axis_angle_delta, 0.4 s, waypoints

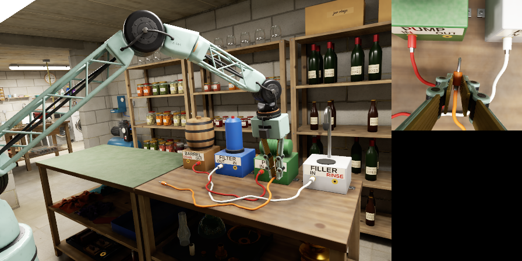R 847 -565 892, 15 -2 -99, -12 -99 0, 16. Base. Camera -120 -923 1263, 78 60 -17, 60 -80 -8

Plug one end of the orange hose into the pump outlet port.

position: 3.3 2.2 -2.3; rotation: 0.03 -0.09 1.00 6.5; gripper: 0.0
base: 0.0 0.0 0.0
